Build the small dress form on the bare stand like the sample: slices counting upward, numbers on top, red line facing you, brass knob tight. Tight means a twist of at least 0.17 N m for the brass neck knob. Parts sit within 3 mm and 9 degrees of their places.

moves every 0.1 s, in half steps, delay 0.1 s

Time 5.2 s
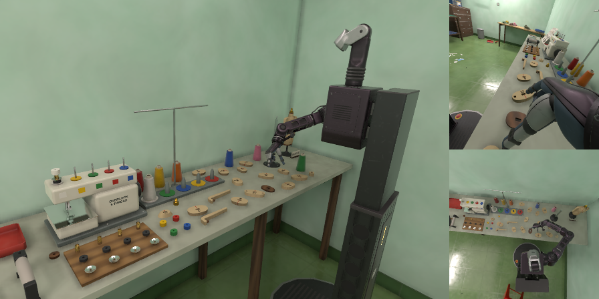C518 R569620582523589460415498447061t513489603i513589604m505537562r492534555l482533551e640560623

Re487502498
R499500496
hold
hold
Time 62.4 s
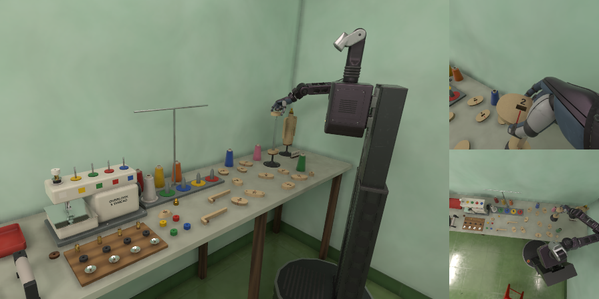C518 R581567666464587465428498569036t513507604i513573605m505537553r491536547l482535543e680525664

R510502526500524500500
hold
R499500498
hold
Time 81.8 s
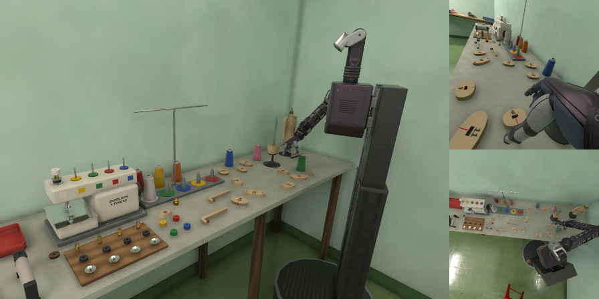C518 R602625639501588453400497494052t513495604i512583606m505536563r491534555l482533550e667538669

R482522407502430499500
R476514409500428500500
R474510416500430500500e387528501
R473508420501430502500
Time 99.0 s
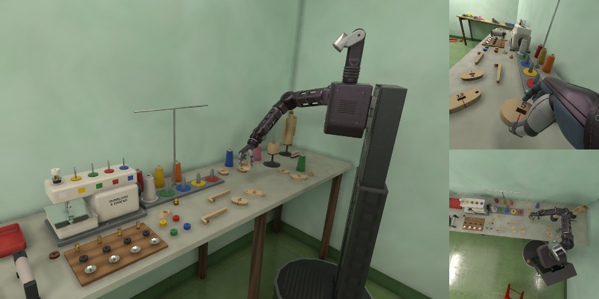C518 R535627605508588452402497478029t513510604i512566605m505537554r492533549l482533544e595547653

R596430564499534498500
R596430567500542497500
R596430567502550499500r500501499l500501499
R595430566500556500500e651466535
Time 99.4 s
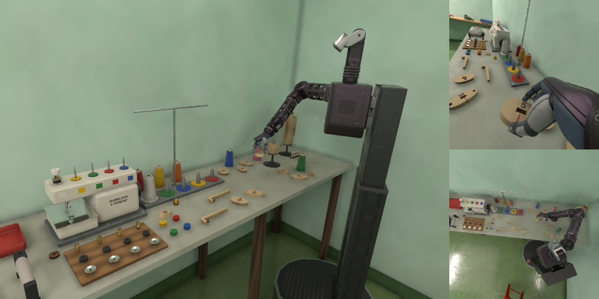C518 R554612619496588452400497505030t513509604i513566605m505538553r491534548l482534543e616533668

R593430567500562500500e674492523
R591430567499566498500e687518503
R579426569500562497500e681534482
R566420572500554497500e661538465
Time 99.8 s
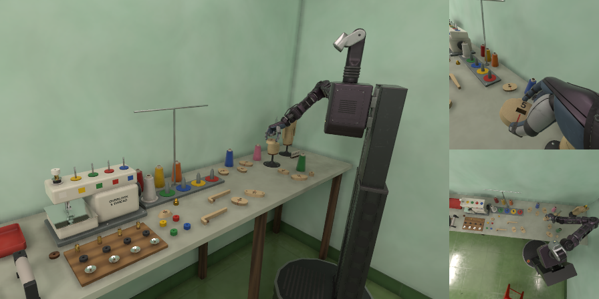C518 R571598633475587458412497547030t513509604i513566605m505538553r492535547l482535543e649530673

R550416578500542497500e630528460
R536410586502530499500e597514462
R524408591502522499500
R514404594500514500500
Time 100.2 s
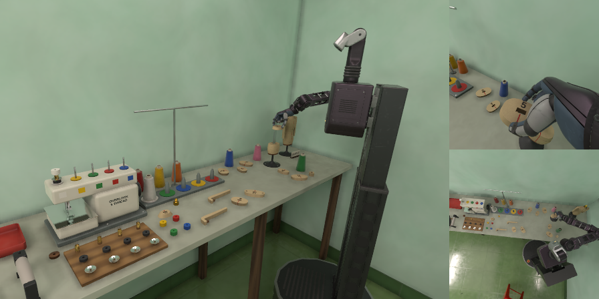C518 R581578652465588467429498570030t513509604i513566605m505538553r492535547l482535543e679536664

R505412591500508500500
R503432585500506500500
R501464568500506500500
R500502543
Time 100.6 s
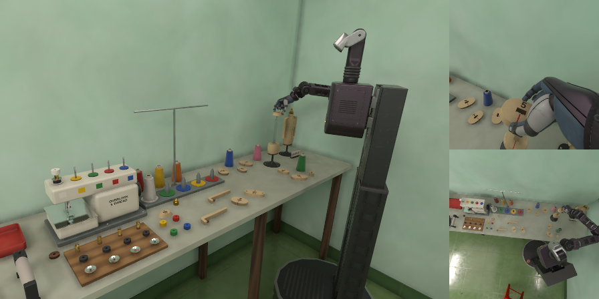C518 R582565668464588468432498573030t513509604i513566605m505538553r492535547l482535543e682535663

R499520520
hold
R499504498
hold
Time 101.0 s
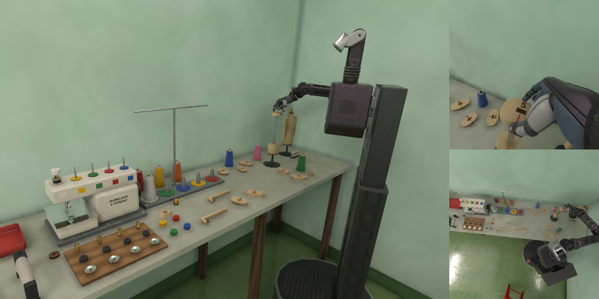C518 R583567672463588469433498574030t513509604i513566605m505538553r492535547l482535543e682535663

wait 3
R497500497
hold
hold
R497500497
hold
hold
R496506495500500497500
R493516492500502497500
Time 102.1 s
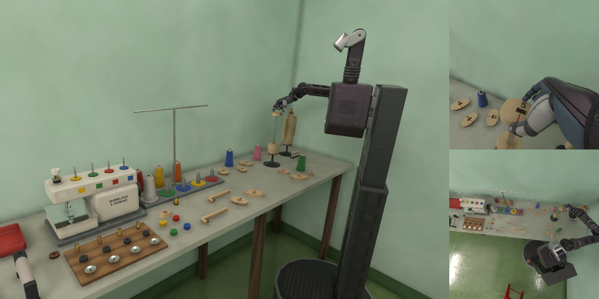C518 R582567672463588469433498574030t513509604i513566605m505538553r492535547l482535543e682535663

R493524492
R496526495
R499528498
R499532498
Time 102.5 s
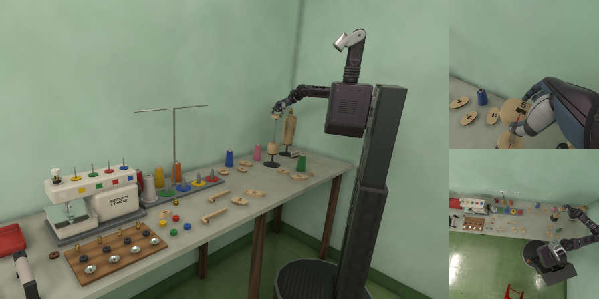C518 R581572671464588469433499574030t513509604i513566605m505538553r492535547l482535543e681535664

R499548498
R499568498e496506501
R499584498e488506505
R499592498e483506507
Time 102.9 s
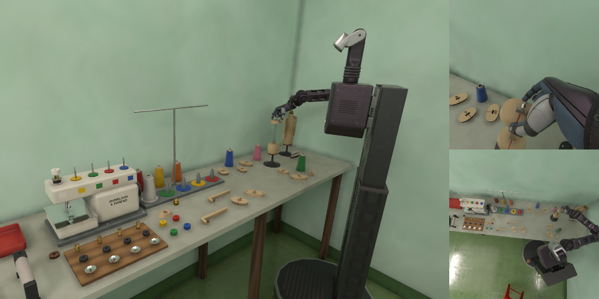C518 R581583671464588469433499574030t513509604i513565605m505538553r492535547l482535543e679535664

R499596498e471500515
R499594498e461496519
R499586498
R499572498
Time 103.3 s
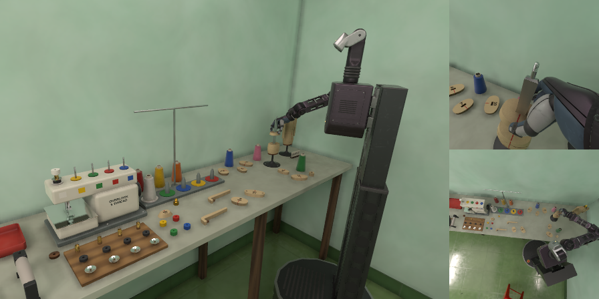C518 R581600671464588469433499574030t513509604i513565605m505538553r492535547l482535543e674535667

R499552498
R499534498
R499518498
hold
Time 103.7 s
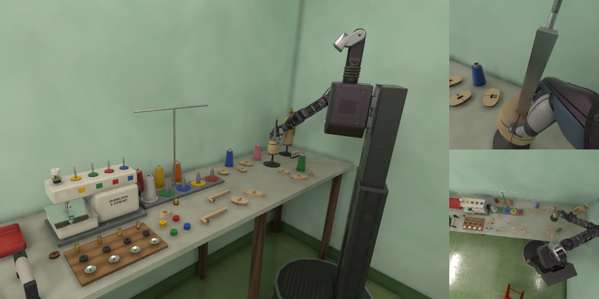C518 R581612671464588469433499574030t513509604i513565605m505538553r492535547l482535543e668536669

hold
hold
R499500498502500499500t501513499i501488499r500501500
R499500498503500497500t500504500i500496500
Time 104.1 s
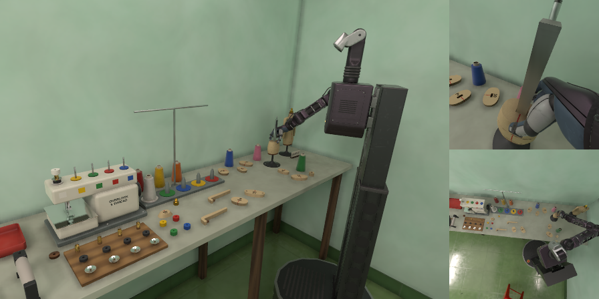C518 R581613671464588469433499574030t513509604i513565605m505538553r492535547l482535543e667536669

Rt500499500i500501500r500499500
R500498500503500497500t500497500i500503500r500499500
R511486506500500500500t500495500i500505500
R522474516498498501500t500487500i500515500m500499504r500499503l500500502
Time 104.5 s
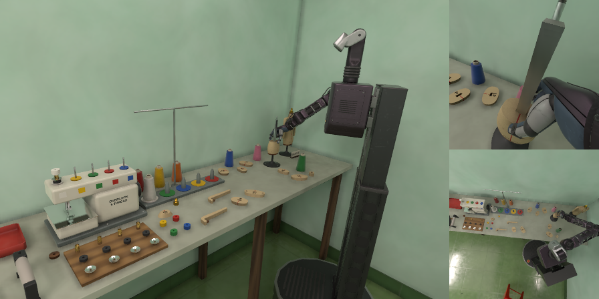C518 R582612672465589470433499574035t513506604i513569605m505538553r492535547l482535543e668536669

R530470516498494501500t500491500i500512500m500500505l500499503
R532472515500490500500m500500506r500500506l500498505
R529478506500486500500m500500505r500500504l500499502
R527482503502484499500m500499504r500500503l500500501
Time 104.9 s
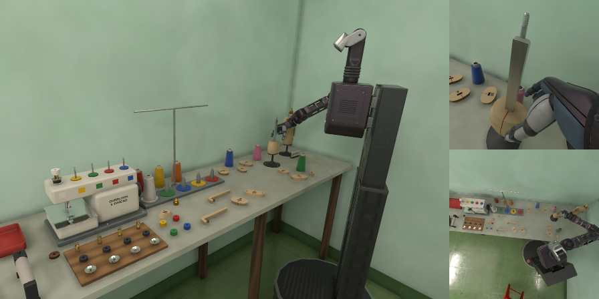C518 R588607675466589468430499571049t513497605i512581606m505537558r492534552l482533547e675535666

R523488499502482499500r500500502l501500501
R519492497502482499500m500500502r500500502
R517494493502482499500t500501500
R516496491502482499500l500500501
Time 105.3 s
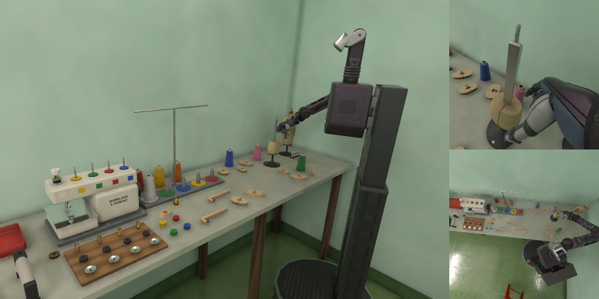C518 R593605675471589465422499562049t513497604i513581605m505536562r492534555l482533548e679532664

R515498490504482499500l500500501
R516500488504480499500l500500502
R520502483503474497500e506496495
R521504479503468497500e507500496
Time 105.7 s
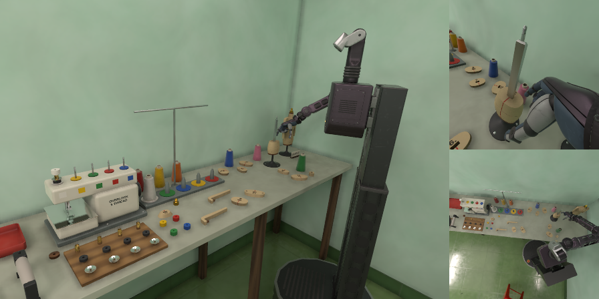C518 R597605673477590464414498551048t513498605i513581605m505537562r492534555l482533549e681530664

R525508470504460499500
R527512461504450499500
R530520452507438499500
R528530444510432499500
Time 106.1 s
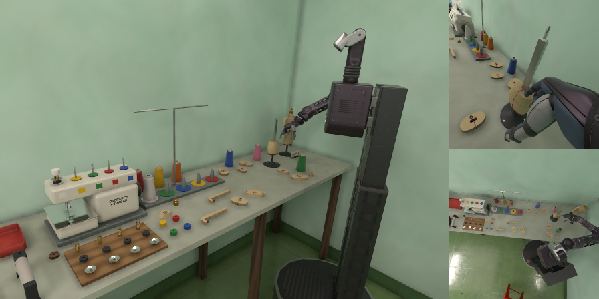C518 R602607667489591461403498524048t513498605i513581605m505537563r492534555l482533550e683531663

R514542440513434499500
R497554436514436501500
R470570433514436504500
R449582430514436504500
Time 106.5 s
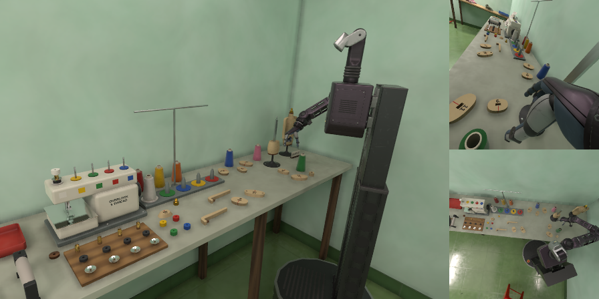C518 R605616655505595468402498479048t513498605i513581605m505537563r492534555l482533550e677534665

R436586431512432505500
R439582434511434506500
R455574446508448506500
R475562463505468503500
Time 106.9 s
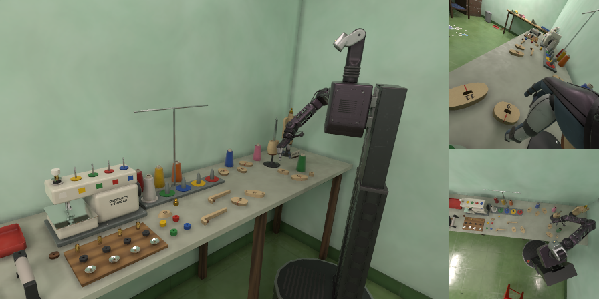C518 R594633643513597479422498438048t513498605i513581605m505537563r492534555l482533550e651541672

R493538480503486503500
hold
hold
R499498498500500500500
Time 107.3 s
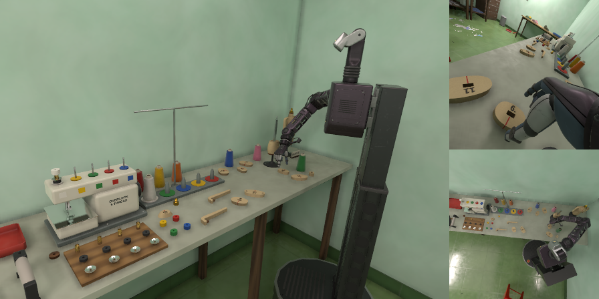C518 R592640639514597482428497430048t513498605i513581605m505537563r492534555l482533550e642548671

hold
hold
R505518496t499505500i500496500e505518496
R508534493e502530493
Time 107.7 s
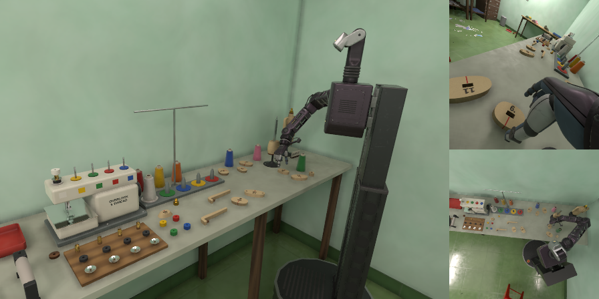C518 R592640639514597482428497430048t513498605i513581606m505537563r492534555l482533550e642548671

R509542492t500505500i500496500e498534491
R505534493t500504500i500496500e493526492
R502526493t500504500i500496500e495518494
R500518494t500504500i500496500e496514495
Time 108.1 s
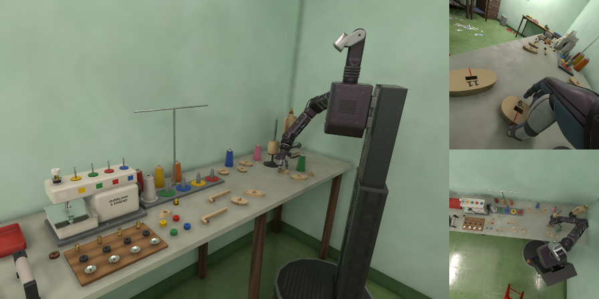C518 R593648638514597482429497430039t512504605i513575606m505537563r492534555l482533550e642553670

Rt500503500i500496500e500510497
R500502497499500498500t500503500i500496500
R502500499497500497500t500503500i500496500
R500500500497500497500t500499500i500496500
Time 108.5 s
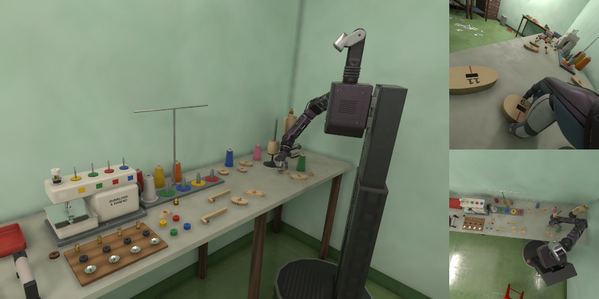C518 R593650638515597481428497430032t512508605i513570606m505537563r492534555l482533550e641555669

R499500498497500497500i500496500
R499498498i500495500
Ri500495500
Ri500494500
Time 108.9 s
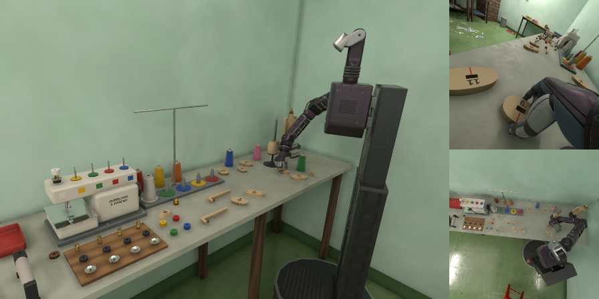C518 R593649638516597480428497430032t512507605i513565606m505537563r492534555l482533550e640556669

Rt500505500i500496499
Rt501512499i501492498m500500498r500500498l500500498
Rt501519498i501487497m500500497
Ri502486497r500500497l501500498
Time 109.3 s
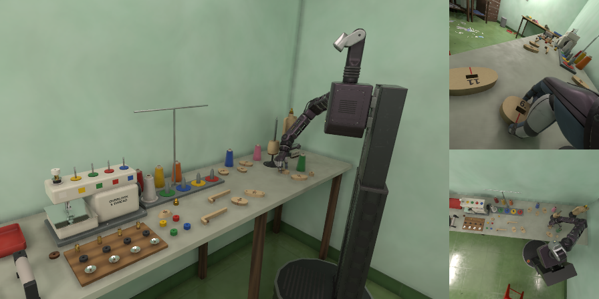C518 R593649638516597480428497430029t513508604i513563605m505537561r492534554l482533549e641556669

Rt501517498i502484497m500500497l501500498
Rr500500498
R502498499m500500497r500500498l500500498
hold
Rm500500497r500500498l500500498
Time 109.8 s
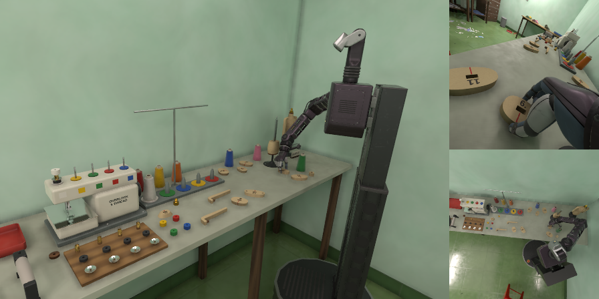C518 R593649638516597480428497430029t512509604i513563605m505537557r492534551l482533546e641556669

hold
Rm500500498r500500498l500501498
R498488494
R493468492500504500500m500501498r500501499
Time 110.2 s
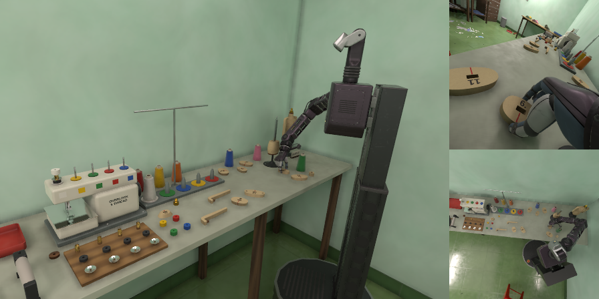C518 R594649638516597480428497430029t512509604i513563605m505537554r492533549l482534544e641556669

R485462483502512499500
R472476471502522499500
R464490459501532502500r499501499l500501499
R462496454501542502500
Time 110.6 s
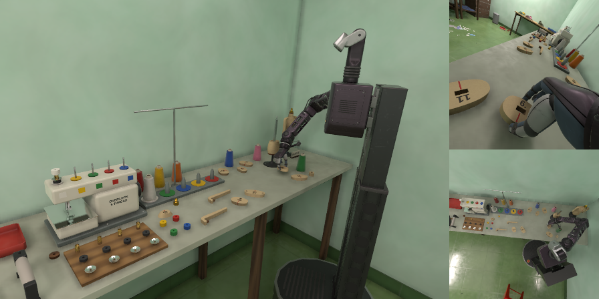C518 R589644633514597479420498441029t512509604i513563605m505538553r492534548l482534543e640552670

R469498455503550500500
R475498463501552502500
R483506475501546502500r500501499
R491520484500532500500
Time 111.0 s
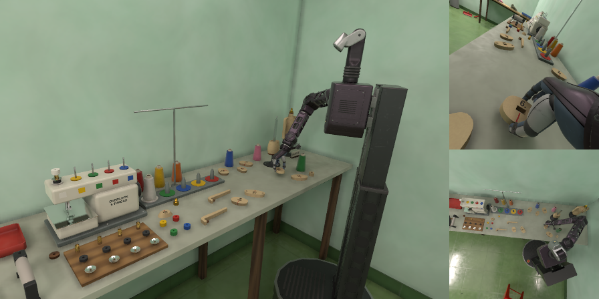C518 R584644626506597476406498467029t512509604i513563605m505538553r491535547l482535543e634549670

R496530490502518499500
R499528496500508500500
R500520497
hold
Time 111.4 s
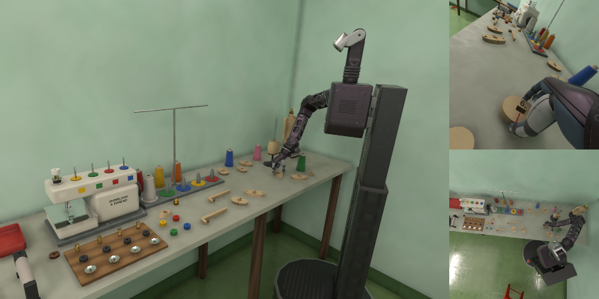C518 R583649625504597476402498479029t512509604i513563605m505538553r491536547l482535543e630552669

hold
hold
R499500498503500500500t501509500i501492499
Rt499500500i500499500
R500500497504500502500t500498500i500502500
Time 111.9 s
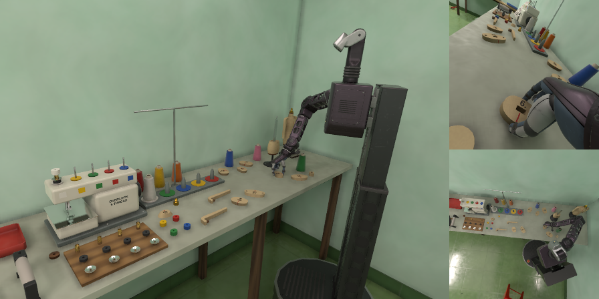C518 R583650625503597476402498479029t513508604i513563605m505538553r491536547l482535543e630554669

R502496499t500496500i500504500
R500478506497500500500t500491500i500513500m500499502r500500501l500500501
R496458514490498498500t500488500i500517500m500499506r500498505l501497503
R496456517483494496500t500493500i500512500m500498506r500499504l500498504
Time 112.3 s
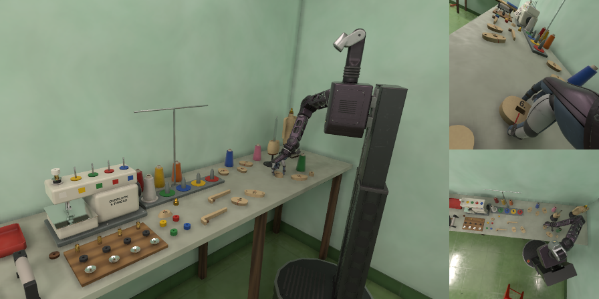C518 R583647626503597476402498479041t512501605i513573606m505537554r491535547l482535543e632551670

R496466517479490494500t500498500m500500506
R499472520476490494500t500501500m500500504r500500502l500500502
R499474523476490494500t500501500l500501503
R499490511482492495500r500500502
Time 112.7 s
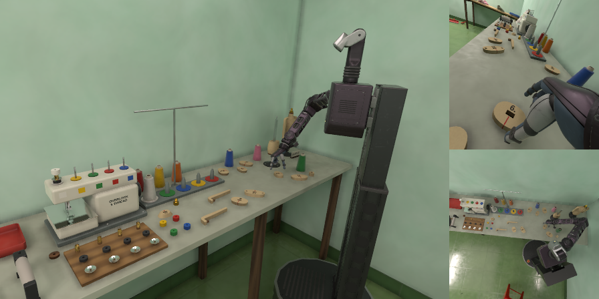C518 R582641629508593464404498474050t512496605i513582606m505536561r492534551l482533547e641552670

R500506497487494498500m500500501r500500502l501500501
R501510492l501500501
Rr500500502
Rl500499501
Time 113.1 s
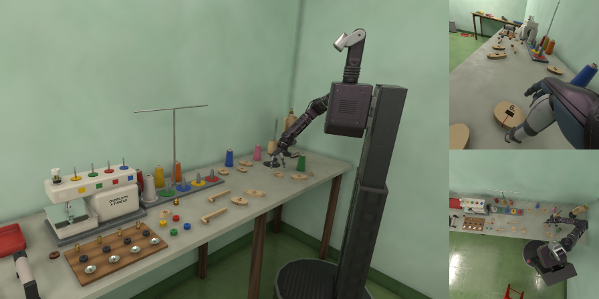C518 R582640630512589456405497470049t512497605i513582606m505536562r492534554l482533549e644556669

hold
hold
R501518489t500505500i500496500
R504534480500502500500
R506538479i500496500
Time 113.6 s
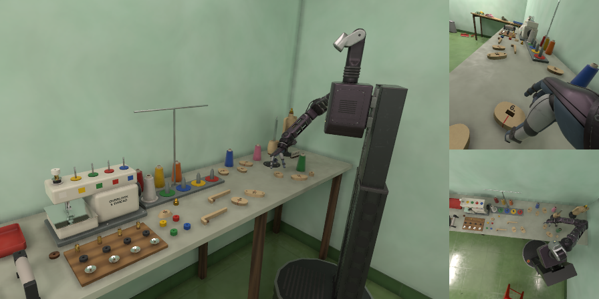C518 R583642629511589456405497470047t512498605i513580606m505536562r492534555l482533550e644557669

R505532482t500504500i500496500
R504524486t500504500i500496500
R502516490i500496500
R500508494499500498500t500503500i500496500
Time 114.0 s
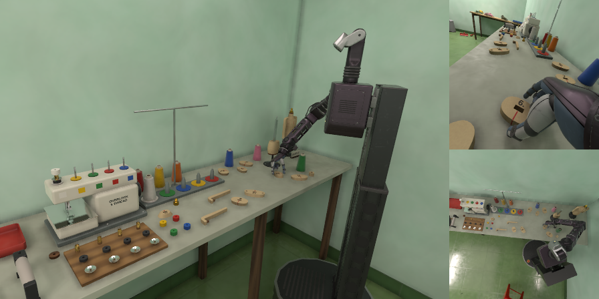C518 R584648626511589456404497471039t513504605i513575606m505536562r492534555l482533550e643562666

Rt500503500i500496500
R500500497499500498500t500503500i500496500
R500498497497500500500t500498500i500496500
R499498498496500498500i500496500
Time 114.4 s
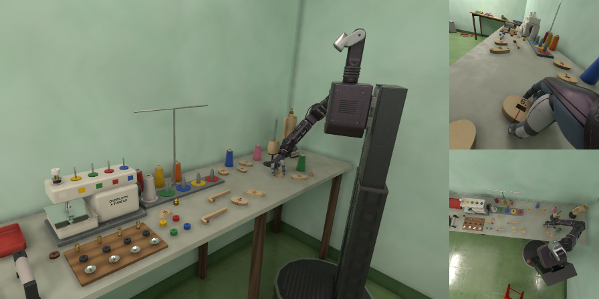C518 R584650625512589455404498471033t512508605i513570606m505536562r492534555l482533550e643564666

R500500500496500498500i499495500e509510495
Ri499495500
R502500499497500500500i500494500
Ri500493500
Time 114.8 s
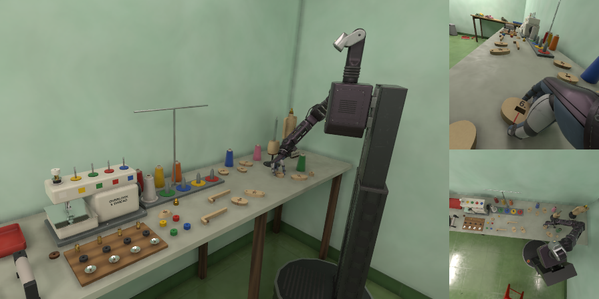C518 R584650626513587453404498471033t512505605i512564606m505536562r492534555l482533550e644565665

Ri500498500
Rt501508500i501494499
Rt501514499i502489497m500500498r500500498l501500498
R499500498t501518499i502485496m500500497
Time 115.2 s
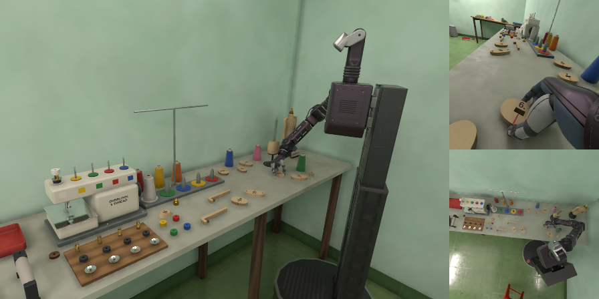C518 R584649626512587452404497471031t513505605i513561606m505536562r492534555l482533550e644565665

R497482500r500500498
R497450503t501517499i502484496m500500497r500500498l501500498
R496416511502502499500r500500498
R496390520502504499500m500500497r500500498l500500498
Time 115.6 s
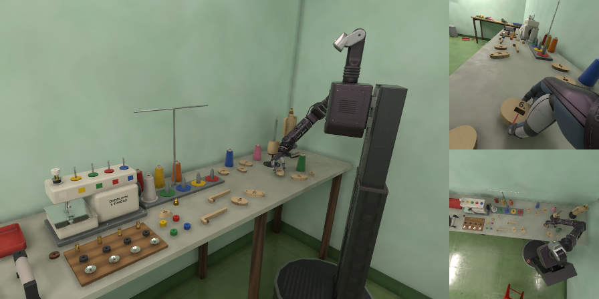C518 R583643626512587452404497471030t513506605i513561605m505536558r492534552l483533547e645562666

R494378527500506500500
R494374532500506500500i501484496m500500497r500500498l500500498
R492374536499510498500
R490376540499516498500
